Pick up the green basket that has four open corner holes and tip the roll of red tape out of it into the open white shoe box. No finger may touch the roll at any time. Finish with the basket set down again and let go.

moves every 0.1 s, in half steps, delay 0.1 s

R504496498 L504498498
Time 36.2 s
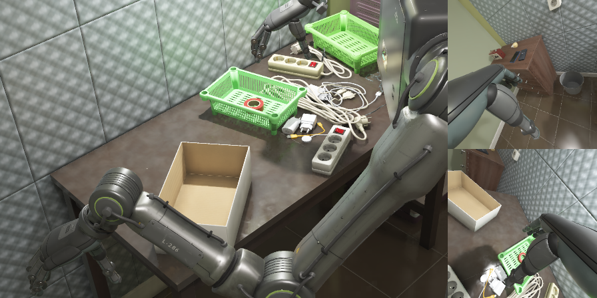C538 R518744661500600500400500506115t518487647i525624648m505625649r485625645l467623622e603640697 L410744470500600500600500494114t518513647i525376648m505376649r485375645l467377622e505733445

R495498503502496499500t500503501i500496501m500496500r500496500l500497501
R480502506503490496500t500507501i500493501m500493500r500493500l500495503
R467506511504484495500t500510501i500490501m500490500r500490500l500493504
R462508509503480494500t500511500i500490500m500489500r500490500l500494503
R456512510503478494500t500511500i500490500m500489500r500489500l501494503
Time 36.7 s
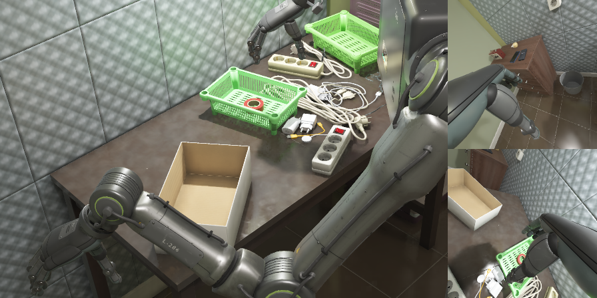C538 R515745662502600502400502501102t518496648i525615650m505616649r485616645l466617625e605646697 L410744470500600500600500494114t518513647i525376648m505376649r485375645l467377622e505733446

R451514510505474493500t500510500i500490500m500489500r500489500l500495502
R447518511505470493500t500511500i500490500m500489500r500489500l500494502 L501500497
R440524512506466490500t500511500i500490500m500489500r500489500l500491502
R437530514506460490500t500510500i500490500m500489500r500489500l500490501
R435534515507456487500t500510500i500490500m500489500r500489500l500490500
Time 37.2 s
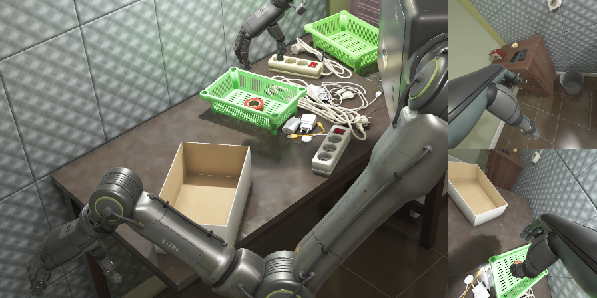C538 R503750666509599507403510479066t518514648i525597650m505597649r485597645l467603630e603676694 L410744470500600500600500494114t518513647i525376648m505376649r485375645l467377622e505733446

R438538515507454487500t500509500i500495500m500495500r500495500l500490500
R441542513509454486500t500502500i500495500m500495500r500495500l500495500
R448544512509454486500t500502500l500495500
R455548513509454488500t500501500i500496500m500499500r500498500
R459550513509454488500t501511498i500493498m500497499l500498500
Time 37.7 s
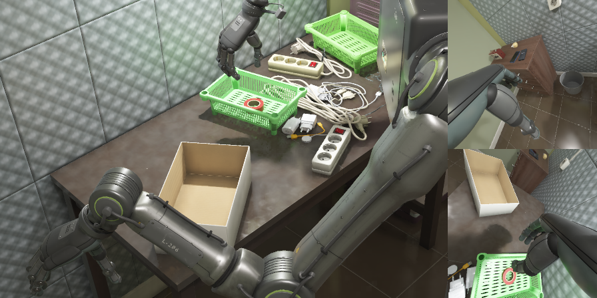C538 R491760670515598516416521450051t518521648i525589650m505589649r485589645l467592630e587701687 L410744470500600500600500494114t518513647i525376648m505376649r485375645l467377622e506733446

R466554514509454486500t500502500i500500499m500499500
R473556512510454485500
R481560510510456485500
R487562509510456485500m500501500
R493566508509456486500
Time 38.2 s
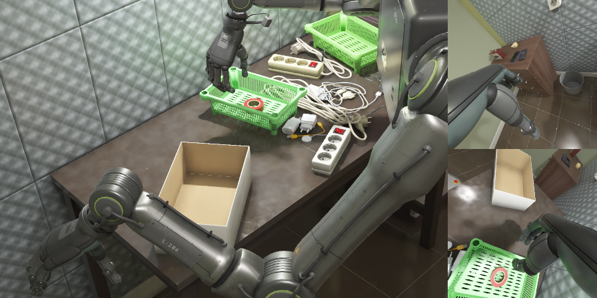C538 R485772674518595527439532428048t518523648i525589649m505588649r485589645l467592630e572715677 L410745470500600500600500494114t518513647i525376648m505376649r485375645l467377622e506733446

R498568508509456486500
R501556506508464489500
hold
R502512499504490498500
hold
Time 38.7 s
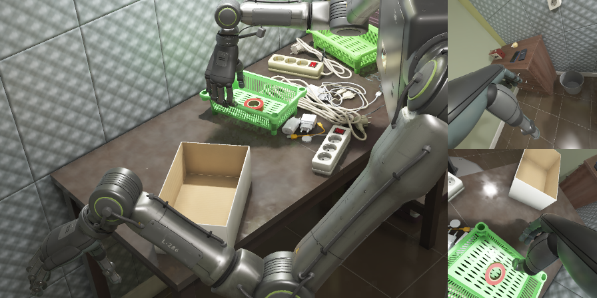C538 R485782676518592535458539418048t518523648i525589649m505589649r485589645l467592630e565722670 L410745470500600500600500494114t518513647i525376648m505376649r485375645l467377622e506733446

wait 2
R504498498500500500500
Rt500501500i500501501l500499500
R504512503t500504500i500498501m500496500r500496500l500496500
R507536508t500508500i500494500m500493500r500492500l500492500
R508560511t500510500i500490500m500490500r500490500l500490500
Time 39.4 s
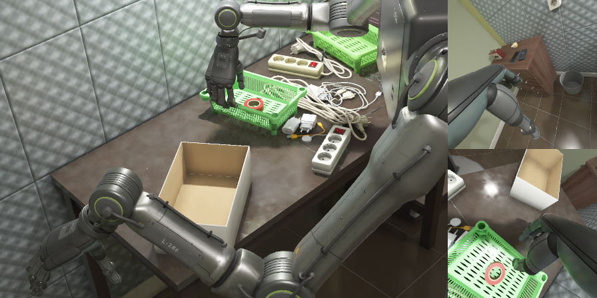C538 R485784676518592535459539418042t518527648i525587650m505585649r485586645l467588630e565723669 L410744470500600500600500494114t518513647i525376648m505376649r485375645l467377622e506733446

R509570513t500510500i500489500m500489500r500489500l500495500
R510566510t500504500i500495500m500495500r500495500l500495500
R508558507t500504500i500495500m500496500r500496500l500496500
R507546505t500503499i500497499m500499500
R506538503t501510497i500493498m500497499
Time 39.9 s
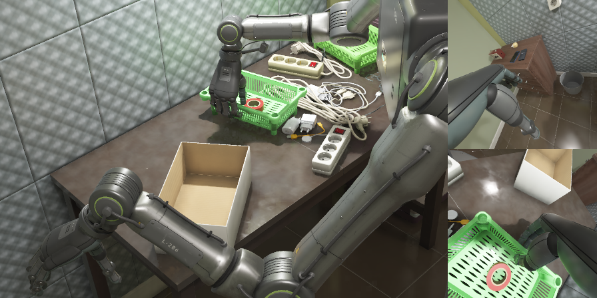C538 R487798679518592535459539418022t518536648i525576649m505576649r485576645l467579630e565727665 L410744470500600500600500494114t518513647i525376648m505376649r485375645l467377622e506733446

R505524502t500502500i500498500m500499500
Rt499498501i500500501
Ri500502501
hold
R502498499t500499500
hold
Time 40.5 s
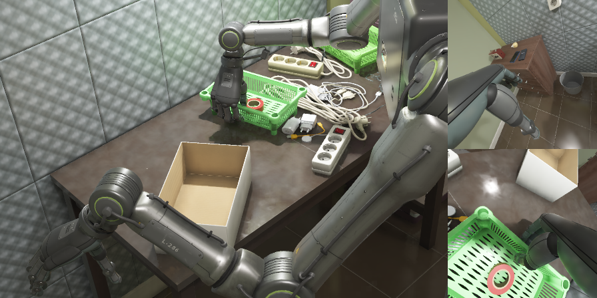C538 R487801679518592535459539418021t518537648i525574649m505575649r485575645l467578630e564728664 L410744470500600500600500494114t518513647i525376648m505376649r485375645l467377622e506733446

Rt500503500i500498500m500498500r500498500l500498500
Rt500506500i500495500m500495500r500495500l500495500
Rm500495500r500495500
Rt500506500i500495500m500495500r500495500l500495500
Rt500505500i500495500m500495500r500495500l500495500
Rt500505500i500495500m500495500r500495500l500495500
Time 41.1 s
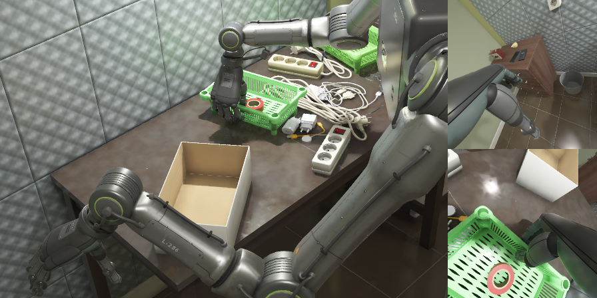C538 R487801679517592535459539418006t518544648i525568649m505568649r485569645l467571630e564728664 L410744470500600500600500494114t518513647i525376648m505376649r485375645l467377622e506733446

Rt500505500i500494500m500495500r500494500l501495500
Rt500501500i500494500m500495500r500494500l501495500
Rt501508497i500496498m500499499r500495500l500494500
Rt502519492i499491495m500497497
Rt503531486i499486493m500495496
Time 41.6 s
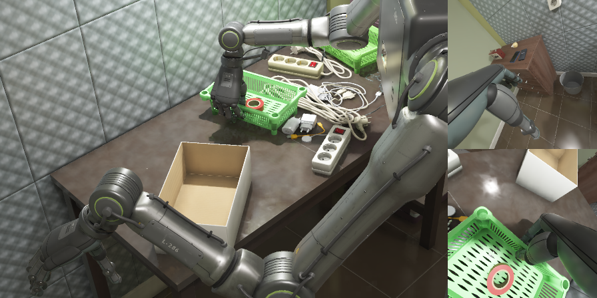C538 R487801679517592535459539418000t518546648i525565650m505563649r485561645l467564630e564728664 L410744470500600500600500494114t518513647i525376648m505376649r485375645l467377622e506733446

Ri499484493
R503494496i499483493m501493497r501495498
R503480496
R502462499
R502436499m500494497r500497498
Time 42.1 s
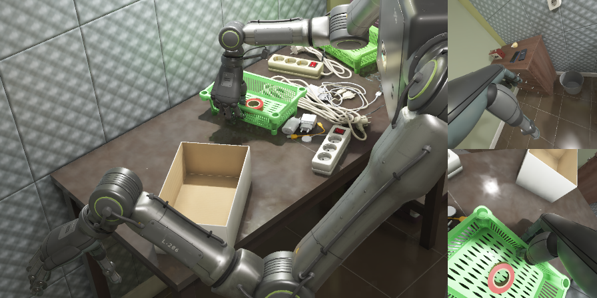C538 R487799679517592535459539418000t519549647i526565649m505563648r486559645l467562630e565727665 L410744470500600500600500494114t518513647i525376648m505376649r485375645l467377622e506733446

R502412499
R504398498
R504398498
R504428498
R501460497
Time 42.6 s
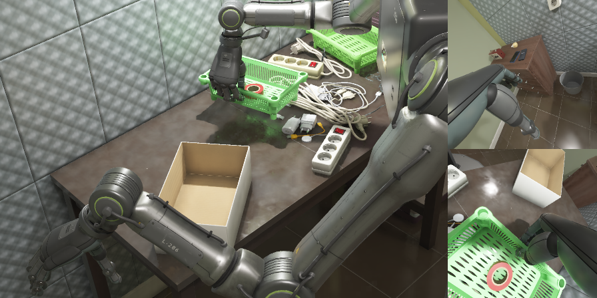C538 R487782679517592535459539418000t520549647i526565649m505562648r485559644l467562630e568720672 L410744470500600500600500494114t518513647i525376648m505376649r485375645l467377622e506733445

hold
hold
hold
hold
Rt500527488i498482493
R504496498
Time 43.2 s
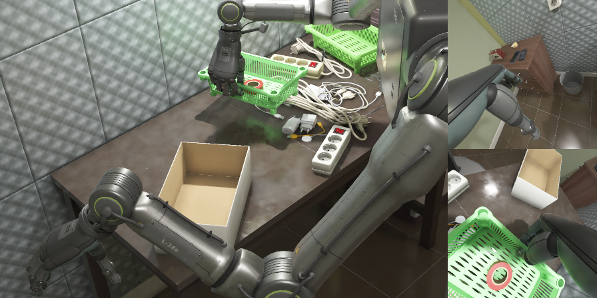C538 R487780679517592535459539418000t520549647i526565649m505562648r485559644l467562630e567719673 L410744470500600500600500494114t518513647i525376648m505376649r485375645l467377622e506733445

R504494498
Ri497483492l501499500
R503494496
hold
hold
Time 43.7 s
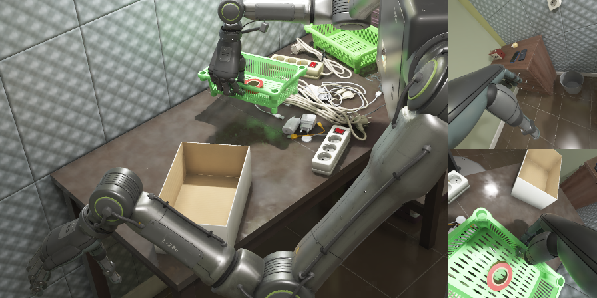C538 R487780679517592535459539418000t520548648i526565649m505562648r485559644l467562630e567719673 L410744470500600500600500494114t518513647i525376648m505376649r485375645l467377622e506733446

R502492495t499528487m500496498
R499468473492500498500
R495440448482500496500
R489424420472500495500
R487424400467500493500
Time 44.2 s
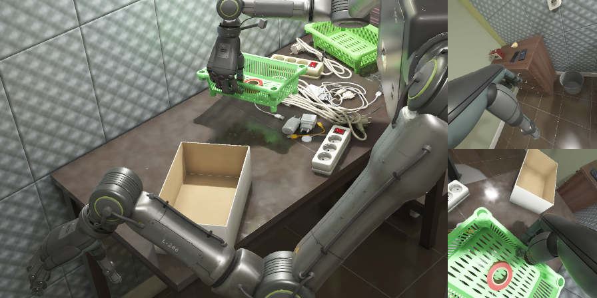C538 R486773672518594527459533415000t519548648i526565649m505562648r485559644l467562630e566717675 L410744470500600500600500494114t518513647i525376648m505376649r485375645l467377622e506733445

R484430386466500491500
R483434380467500493500
R481436376467500493500
R481438376469500494500
R480438374469500494500
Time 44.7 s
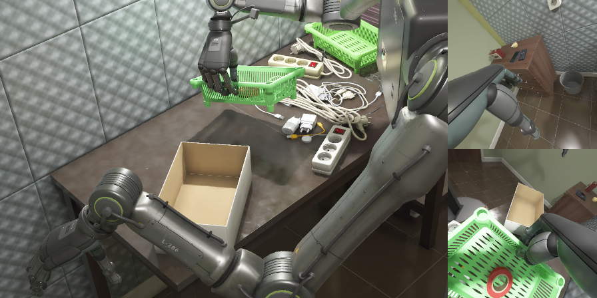C538 R482760648523597505461514409000t519548648i526565649m504562648r485559644l467562630e559719671 L410744470500600500600500494114t518513647i525376648m505376649r485375645l467377622e506733446

R478438375471500493500
R478436375472500495500t498528487i497482492l502499499
R477434378472500495500
R480432379472500495500
R478430380474500494500
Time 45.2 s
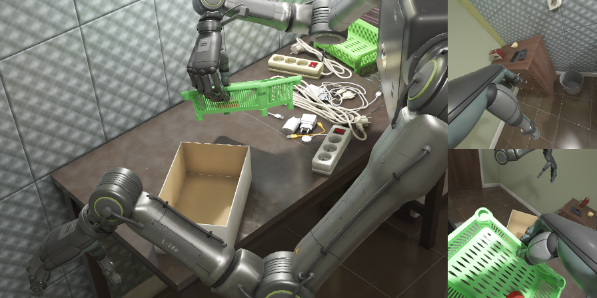C538 R478748622526595486461497408000t517548647i523565649m504563648r485559644l468562629e549724663 L410744470500600500600500494114t518513647i525376648m505376649r485375645l467377622e506733446

R479430382474500494500i501483493r501499500l499500500
R478432380474500494500
R476444376472500495500
R475460373470502496500
R473478369466502496500
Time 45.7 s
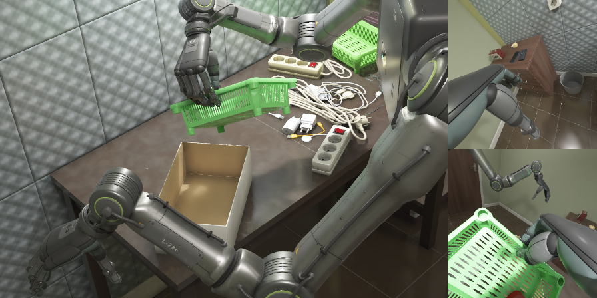C538 R473736599530591470461483410000t518548647i525565649m504563648r486560644l467563630e540728653 L410744470500600500600500494114t518513647i525376648m505376649r485375645l467377622e506733446

R473492369463502495500
R471498370460502494500
R468500374458504493500
R469498387456506494500
R470496402453506493500t500527488m501496499l499498499
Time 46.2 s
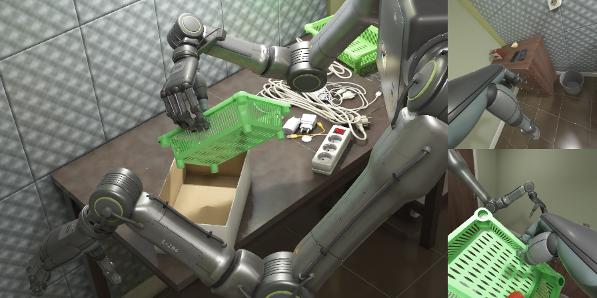C538 R466735570533576444458459419000t518548647i525565649m504563648r486560644l467563630e533739629 L410745470500600500600500494114t518513647i525376648m505376649r485375645l467377622e506733446

R473494424452506494500
R475492445452506494500
R479490473452508494500
R480488497453508493500
R483494523452508492500
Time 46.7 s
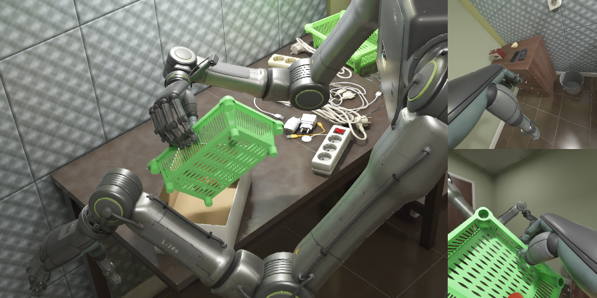C538 R461732558533551421453436439000t518548647i525565649m505563648r486559644l466562629e533743620 L410745469500600500600500494114t518513647i525376648m505376649r485375645l467377622e506733446

R486498542452506492500
R488506559452506492500
R490510569452506492500i499482492l502498500
R488514575453506489500
R489518576453504489500
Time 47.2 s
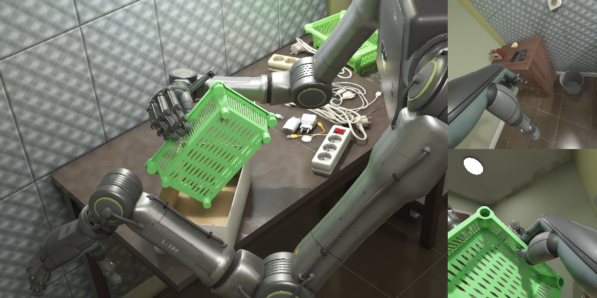C538 R457732569531519407447423466000t518548648i526564649m505562648r486559644l467562630e535742623 L410745470500600500600500494114t518513647i525376648m505376649r485375645l467377622e506733446

R489520576453502489500
R489520572455502492500
R494514551468502495500
hold
hold
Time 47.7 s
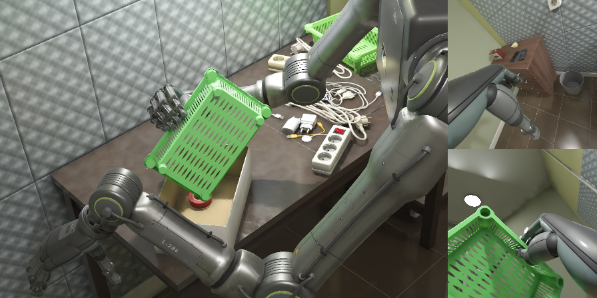C538 R455734581530493405442420488000t518548648i526564649m505562648r486559644l467562630e531740623 L409745470500600500600500494114t518513647i525376648m505376649r485375645l467377622e506733446

hold
hold
hold
R506490477514498501500
R510482451530498504500
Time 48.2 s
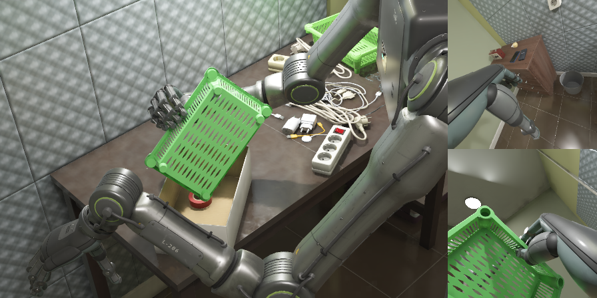C538 R455734581530493405442420488000t518548648i526564649m505562648r486559644l467562630e531740623 L410745470500600500600500494114t518513647i525376648m505376649r485375645l467377622e506733446

R515476431541498508500
R518476424546498509500 L504496498
R518476424546496509500
R516480428549496510500
R516484432548496508500
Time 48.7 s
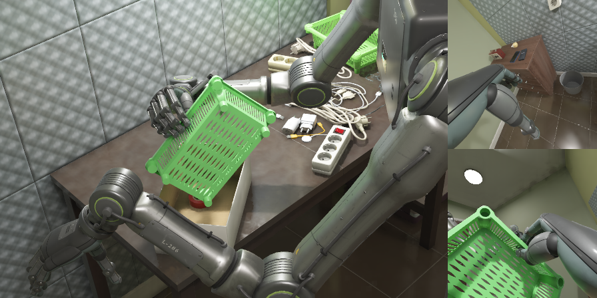C538 R458731566533524409447424461000t518548648i526564649m505562648r486559644l467562630e534742622 L410744470500600500600500494114t518513647i525376648m505376649r485375645l467377622e506733446

R515488440548496508500
R518494454546496509500
R521498471546496509500t500527488m500497499l502497499
R522502495548496508500
R525502516548496508500
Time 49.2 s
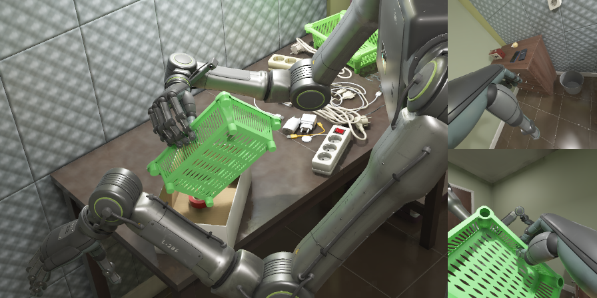C538 R461732558533554423453438437000t518548648i526564649m505562648r486559644l467562630e534742620 L410744469500600500600500494114t518513647i525376648m505376649r485375645l467377622e506733446

R527502542548494508500
R529502562548494508500
R532498585548496508500
R534496602547496507500
R536492617545496508500
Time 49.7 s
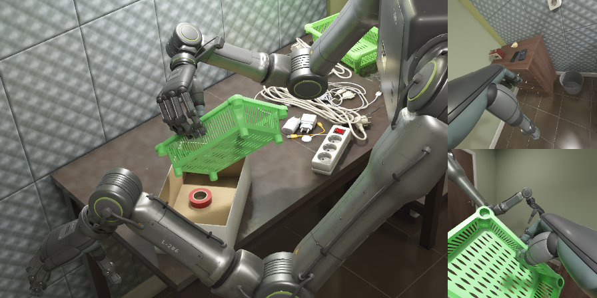C538 R467734573531579447459461418000t518548648i526564649m505562648r486559644l467562630e534738632 L410744469500600500600500494114t518513647i525376648m505376649r485375645l467377622e506733446

R537494623542496507500
R534500627540498506500
R533510628537498505500
R531524624534498504500
R530538623530500504500
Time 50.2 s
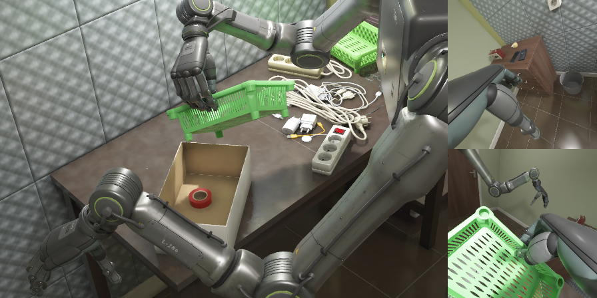C538 R473736600527592471461483410000t518548648i526564649m505562648r486559644l467561630e539729652 L410744470500600500600500494114t518513647i525376648m505376649r485375645l467377622e506733445

R528550619528500505500
R527558617528500505500
R526560616528500505500
R526560616528500505500
R526558616530500504500
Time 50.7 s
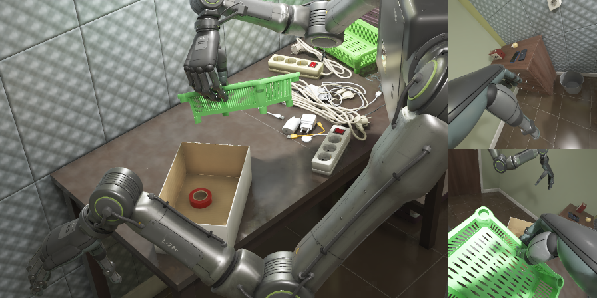C538 R478748625524596488461498408000t518548648i526564649m505562648r486559644l467561630e551723665 L410744470500600500600500494114t518513647i525376648m505376649r485375645l467377622e506733445

R526556616531500506500
R525554618531500506500
R525554618531500506500
R523554619532500505500
R525554618533500507500
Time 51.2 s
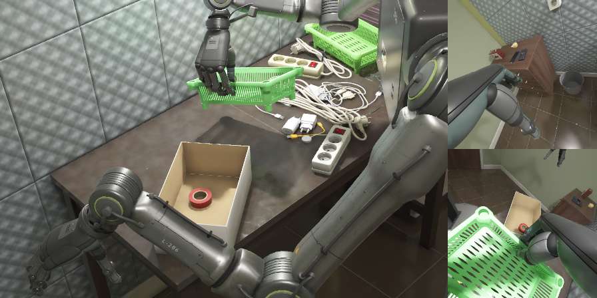C538 R482759648520598506460514409000t518548648i526565649m505562648r486559644l467561630e559719672 L410744470500600500600500494114t518513647i525376648m505376649r485375645l467377622e506733446

R523556615536500508500
R522562613536500508500
R518576601535500506500
R516592585532500505500
R511604558525500505500
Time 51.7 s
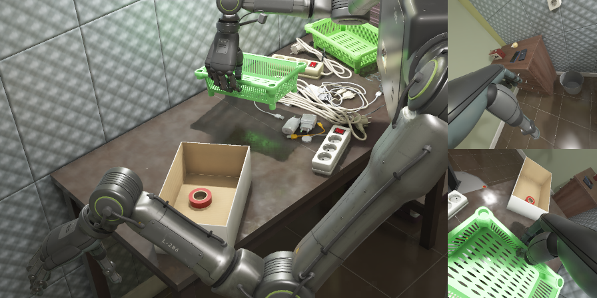C538 R486775674516594530459534415000t519548648i526565649m505562648r486559644l467561630e568718674 L410744470500600500600500494114t518513647i525376648m505376649r485375645l467377622e506733445

R508610532
R505600513511500503500
R504588503
R503570496
R502552495
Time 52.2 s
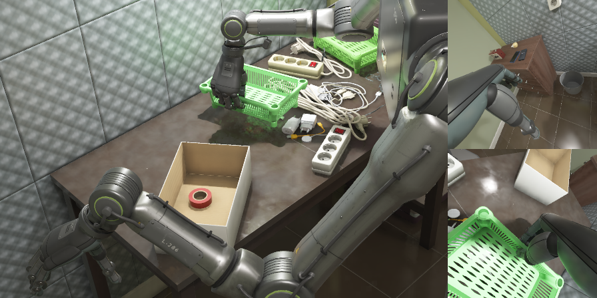C538 R487794679515592537458540418000t519548648i526565649m505562648r486559644l467561630e568725668 L410744470500600500600500494114t518513647i525376648m505376649r485375645l467377622e506733445

R500532496
hold
hold
R502498499500500500500
hold
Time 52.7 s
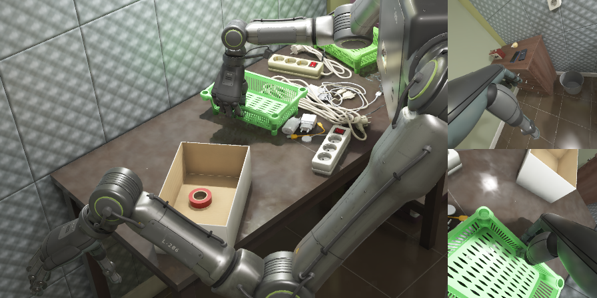C538 R487799679514592538458540418000t519548648i526564649m505562648r486559644l468561630e567728665 L410744470500600500600500494114t518513647i525376648m505376649r485375645l467377622e506733445

R502498499
Rt499514495i498491496m500498499r499500500l501499500
Rt499500500i500499500m500499500r500501500l499500500
R501496497t500499500i500501500m500501500l500501500
Ri501501500
Rt500500499i500501500m500502500r500501500l501502500
R501494497i500501500m500502500r500502500l500502500
R501492497t500496499i500505500m500506500r500506500l500506500
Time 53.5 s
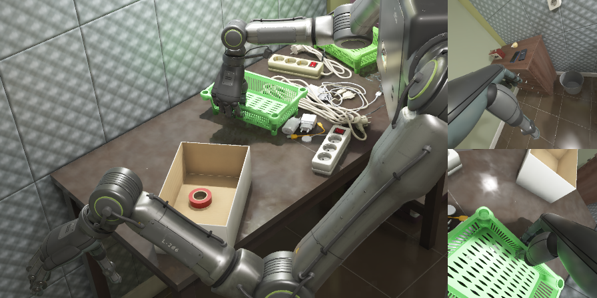C538 R487799679514592537458540418003t519545648i526566649m505564648r486560644l468562630e567728665 L410744470500600500600500494114t518513647i525376648m505376649r485375645l467377622e505733446

R501490497t499491500i500510500m500509501r500512500l500508500
R500480496t499487500i500512500m500512501r500516501l499514500
R499466494t499488501i499511500m500512501r500511500l500512500
R498442492t500489500i499510500m500512500r500510500l499515500
R497420490t500490500i499510500m500512500r500511500l500513501
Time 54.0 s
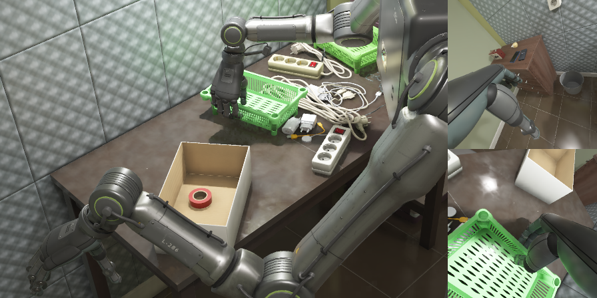C538 R486794678514592538458540418033t518531648i525581649m505580649r486577644l467579630e568726666 L410744470500600500600500494114t518513647i525376648m505376649r485375645l467377622e505733445

R497400490t500491500i500509500m500510500r499512500l500513500
R498386492i500505500r499509500
R499382494
R500384496r500502500
R503408496
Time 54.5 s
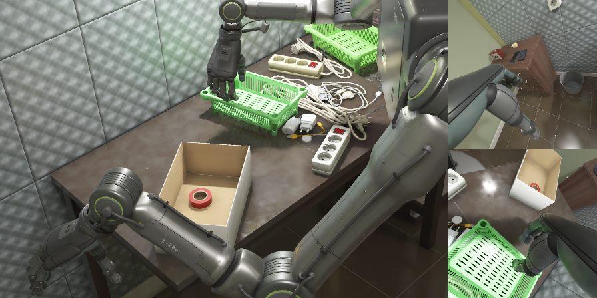C538 R486773677514592538458540418051t517522648i525590649m505590649r485590644l467592630e568717675 L410744470500600500600500494114t518513647i525376648m505376649r485375645l467377622e505733445

R503442496
hold
hold
hold
hold
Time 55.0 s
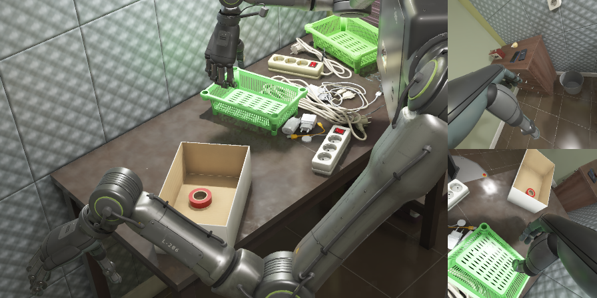C538 R486766677514592537458540418051t517522648i525590649m505590649r485590644l467592630e568713678 L410744470500600500600500494114t518513647i525376648m505376649r485375645l467377622e505733445

hold
hold
hold
hold
hold
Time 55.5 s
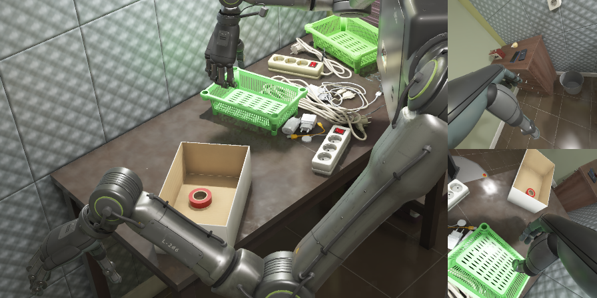C538 R486766677514592537458540418051t517522648i525590649m505590649r485590644l467592630e568713678 L410744470500600500600500494114t518513647i525376648m505376649r485375645l467377622e505733445

hold
